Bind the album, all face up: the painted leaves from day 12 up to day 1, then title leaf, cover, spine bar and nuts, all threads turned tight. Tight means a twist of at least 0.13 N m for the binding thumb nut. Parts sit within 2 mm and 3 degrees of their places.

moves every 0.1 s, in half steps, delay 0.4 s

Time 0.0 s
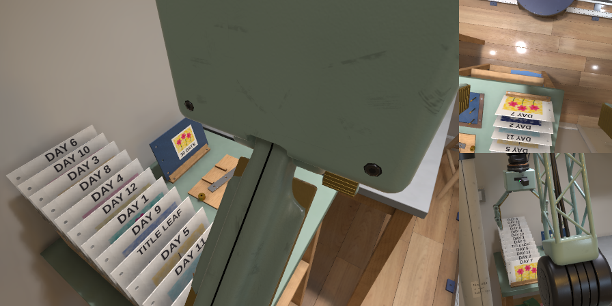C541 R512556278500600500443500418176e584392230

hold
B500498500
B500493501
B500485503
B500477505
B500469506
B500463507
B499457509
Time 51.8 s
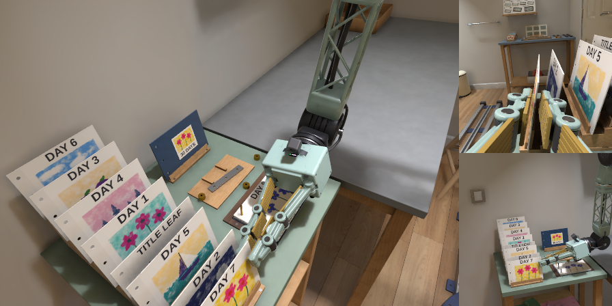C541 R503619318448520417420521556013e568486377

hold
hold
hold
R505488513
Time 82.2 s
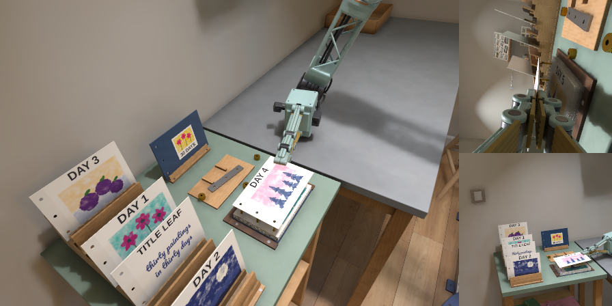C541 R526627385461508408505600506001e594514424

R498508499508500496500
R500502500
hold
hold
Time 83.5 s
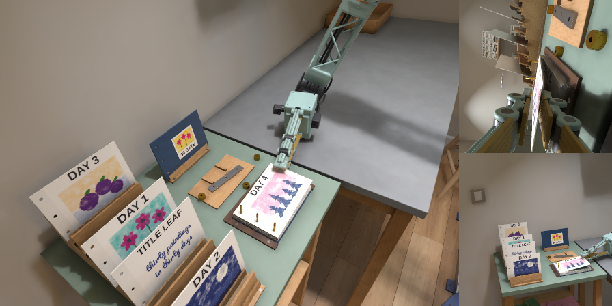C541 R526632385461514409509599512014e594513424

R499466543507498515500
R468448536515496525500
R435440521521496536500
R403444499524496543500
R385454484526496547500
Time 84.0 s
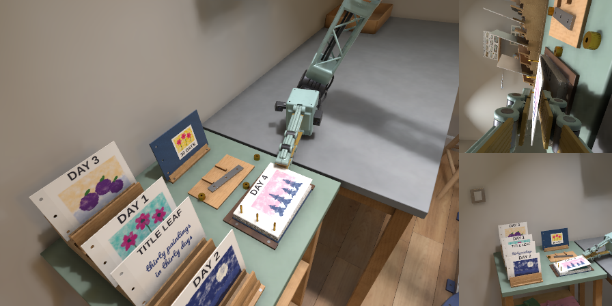C541 R527630389460514409507599513014e597513426

R373458473528498548500
R373458469527500550500
R371460469527502550500
R371462469527502550500
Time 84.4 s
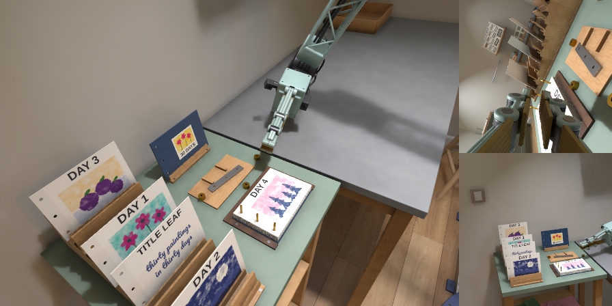C541 R515619395460518410482595527014e595506422

R372462471525502551500
R372464471524502550500
R372462468525502549500
R377462467523504547500
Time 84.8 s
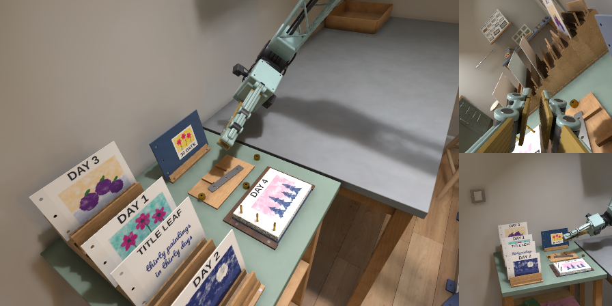C541 R488610389457521412450575543014e584505410

R396472465517506538500
R418482463512506528500
R448488469506506516500
R471496478
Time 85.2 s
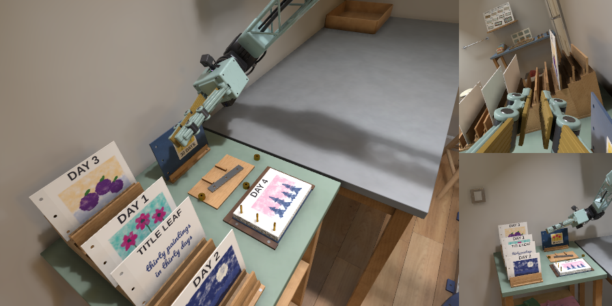C541 R458600382453522415424539552014e573511398

R488500489498506503500
hold
hold
R500500500500502500500
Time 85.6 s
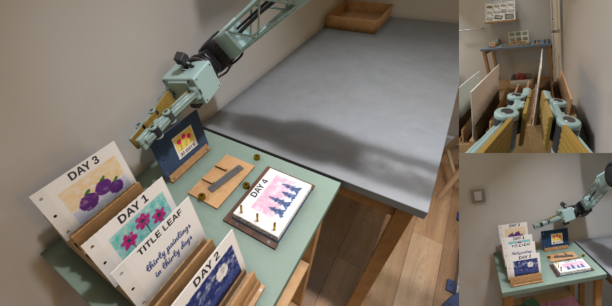C541 R443597376450522416419522554014e568513393

hold
R498500496
R486500478
R472500459
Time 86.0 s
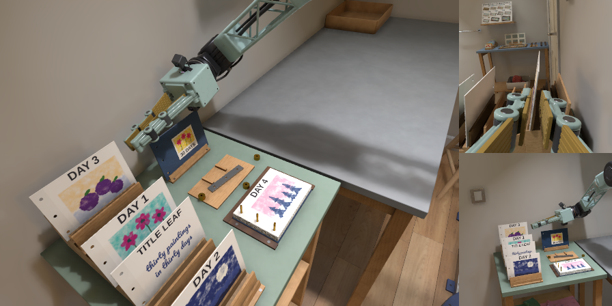C541 R442597374448520417420521556014e568512392

R468500454
R474502463
R486500481
hold
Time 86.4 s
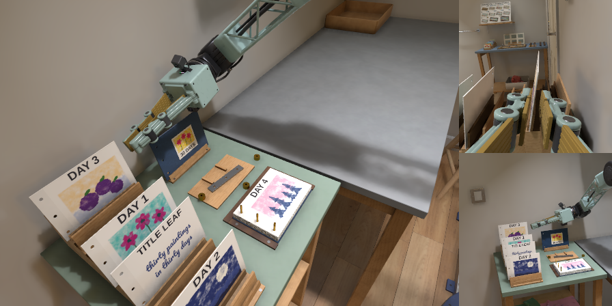C541 R441597373447520417420521556014e567512391

hold
R502500501500500500486
hold
hold
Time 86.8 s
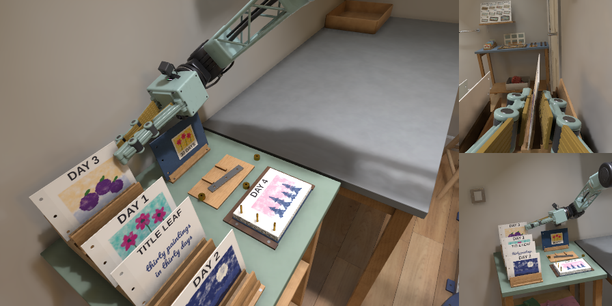C541 R435597365448520417420521556014e564513386

hold
hold
hold
hold
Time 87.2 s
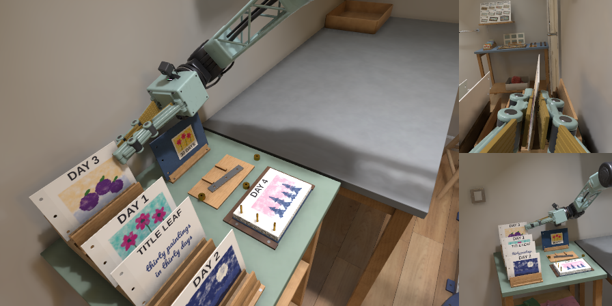C541 R436597365448520417420521556001e564513386

hold
R505488513
R515478532
R534470560
R548472582
R562472601
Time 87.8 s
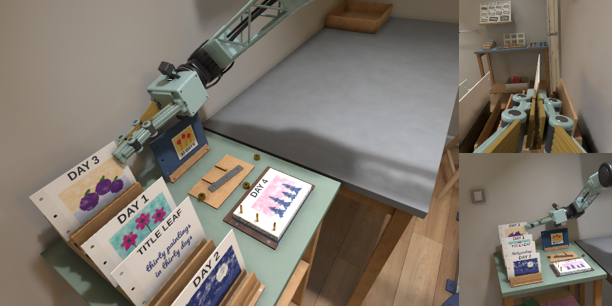C541 R436596366448520417420521556001e565512386

R569476608
R573480606498498499500
R576484598496498495500
R581498570490498483500
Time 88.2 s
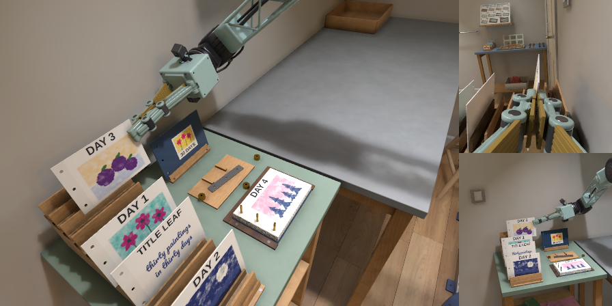C541 R444591379447521418420521557001e569508392

R588516538482500473500
R597536501474500460500
R602550478469498450500
R605556468467496446500
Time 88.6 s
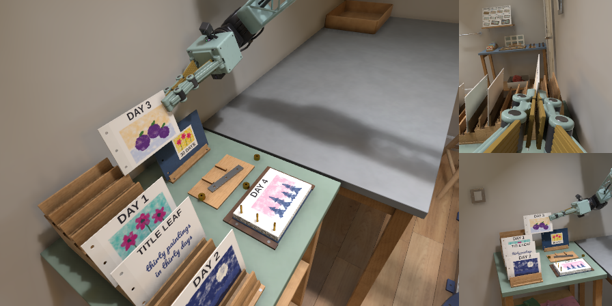C541 R460587401447521418421525557001e580505406

R605556468467494446500
R604556465465494445500
R604556465465496445500
R606556466467496446500
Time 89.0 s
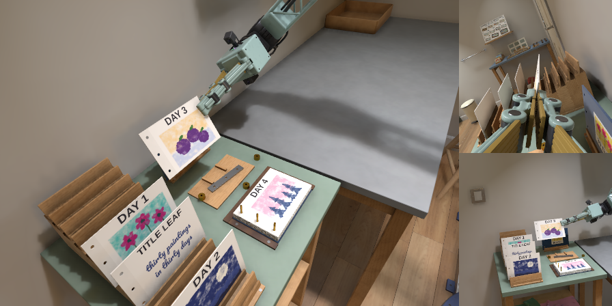C541 R481595400450518415436558551001e587500412

R605556468467494446500
R596556469470494448500
R585556471473494455500
R562554477481496468500
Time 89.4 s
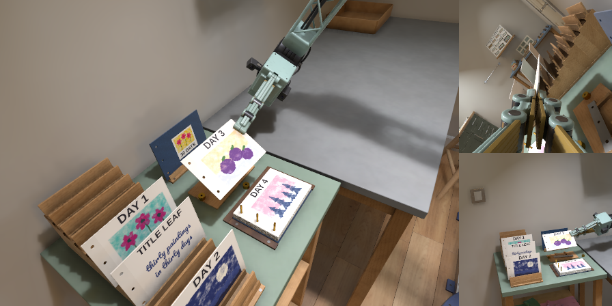C541 R503607393455514412466589531001e591500416

R536550486488496479500
R516538494
R504526498
R501512498501498498500
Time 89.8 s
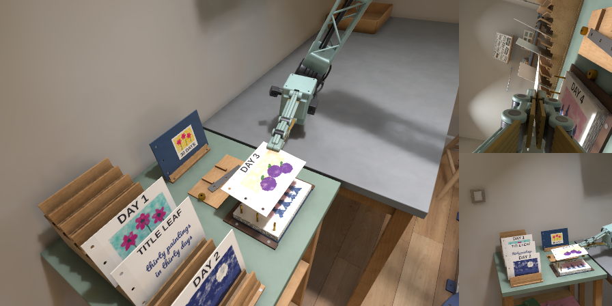C541 R523618387458509409499599510001e595505422

hold
hold
hold
R501504503
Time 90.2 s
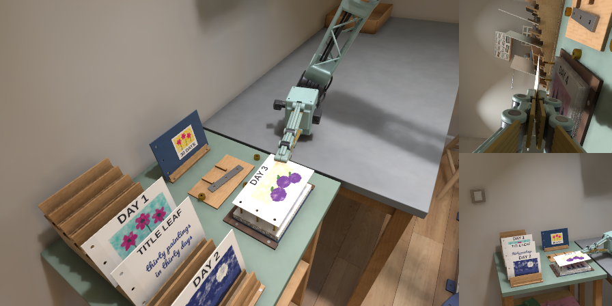C541 R526625385461508408504600506001e595513424

R501510503
R501512503
R500512500
R500512500
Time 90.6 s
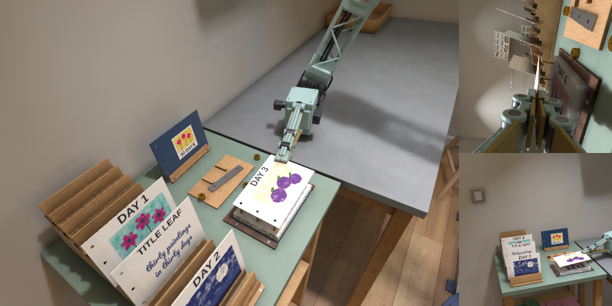C541 R526626385461508408505600507001e595513424

R498516499504502498500
R498516499506502495500
R499512497509500494500
R498506499508500496500
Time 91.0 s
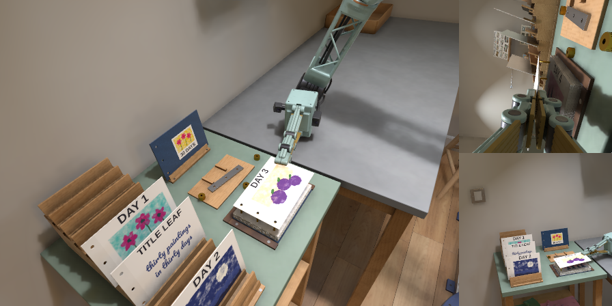C541 R526628386461508408505600507001e595515424

R500502500
hold
hold
R500500500500500500510
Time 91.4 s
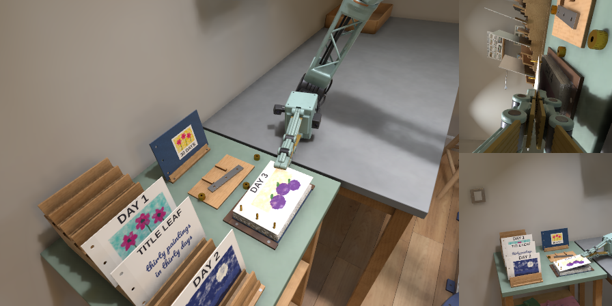C541 R526631385461513409508599511001e594514424

R500500500500500500509
hold
hold
hold
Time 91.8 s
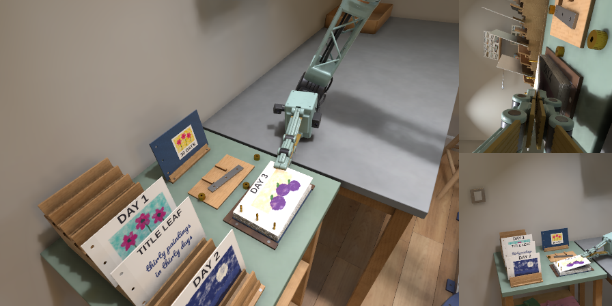C541 R526631385461514409508599512001e594513424

hold
R508500510
R515496520
R521480526504498508500
R522462520510498517497
R509450494519496532497
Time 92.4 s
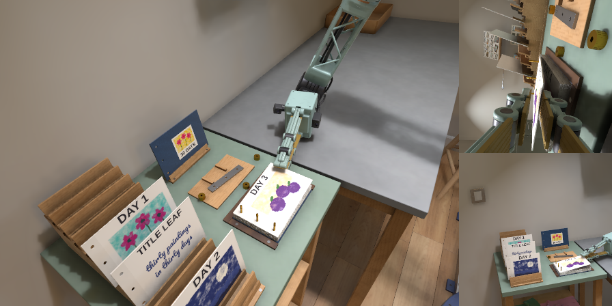C541 R526631386461514409508599512015e594513424

R492450463526496544497
R472466428531494550497
R461482408531494553500
R452494400531492553500
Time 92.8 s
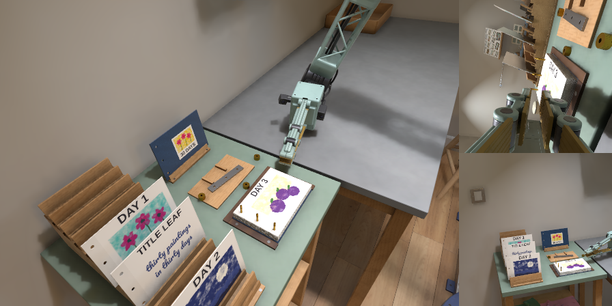C541 R530624389459515410495598519015e599505426

R452494397532492556500
R453492395532494556500
R452494397531496553500
R452494400531496553500
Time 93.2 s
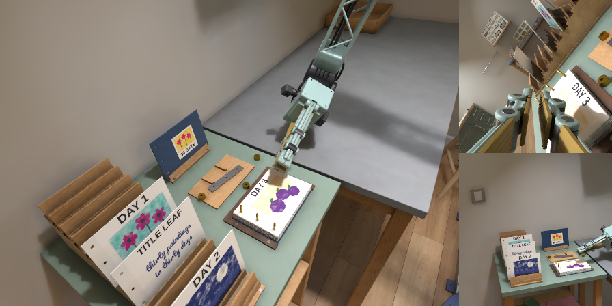C541 R524619374456519412462585537012e595495417

R453494402528496551500
R456496412523498540500
R460496424517498529500
R472498449509500516500
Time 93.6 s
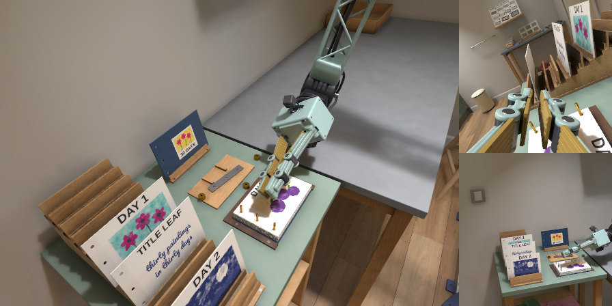C541 R514618352451521415431551552012e584488403

R482500473
R491500489
hold
hold
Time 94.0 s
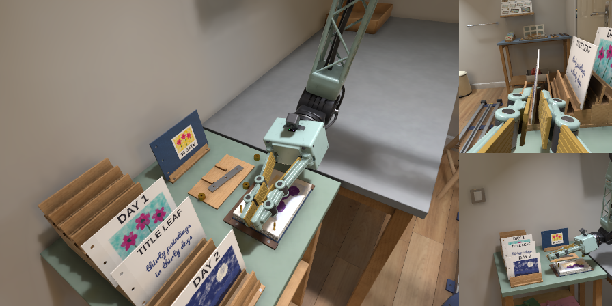C541 R505617334448521417420521556012e575485388

hold
hold
R485500480
R471500458500498500500
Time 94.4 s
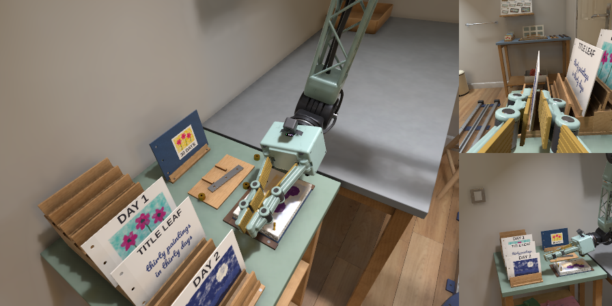C541 R503617331447520418420521557012e573485385

R468502451
R476500464
R487498484
R495498494
hold
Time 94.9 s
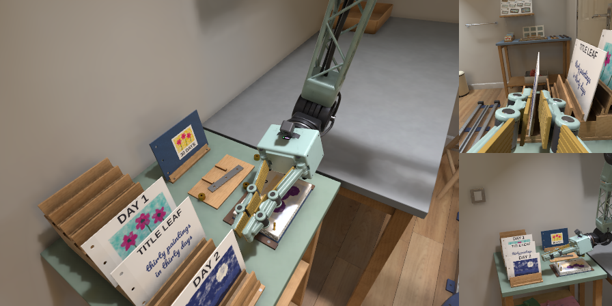C541 R500617327448520417420521556012e571486382

R500500500500502500488
hold
hold
hold
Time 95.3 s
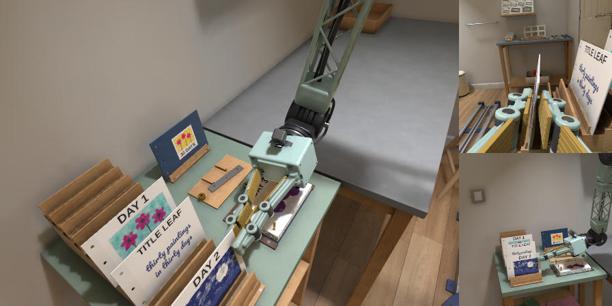C541 R496617322448520417420521556012e569486377

hold
hold
hold
hold
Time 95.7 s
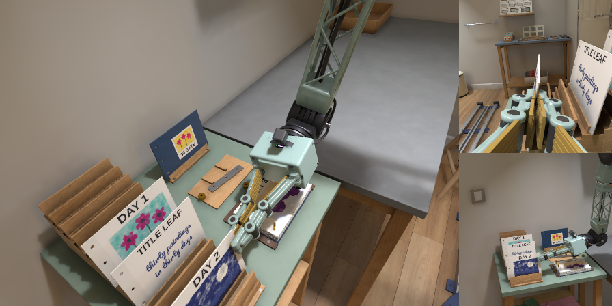C541 R496617322447520418420521556001e569486377

R505490513
R516478530
R533470559
R547472580500498500500
R560472600
R568474610
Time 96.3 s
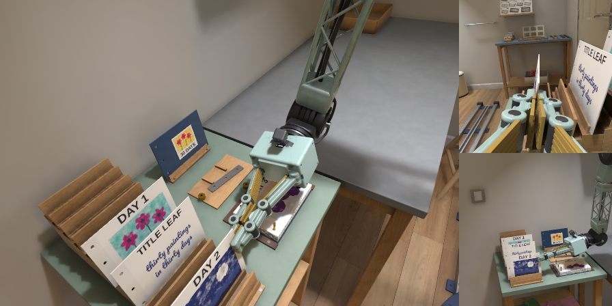C541 R497616323447520417420521556001e569485378

R570478611498498499500
R564482605496498495500
R553490589489500485500
R538500572482500473500
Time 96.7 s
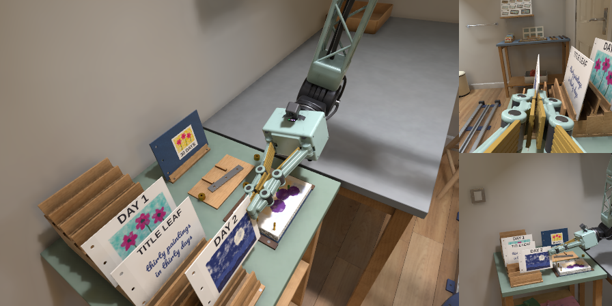C541 R506610339447521418420521556001e579479390

R522512554474500460500
R511518541468500451500
R505522535467502449500
R505524535467504449500
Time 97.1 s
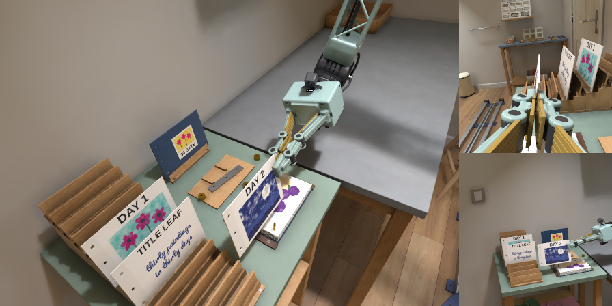C541 R520606361448521417422527556001e593477405

R505524535466506447500
R505524535466506447500
R506524533467504449500
R506524533467504449500
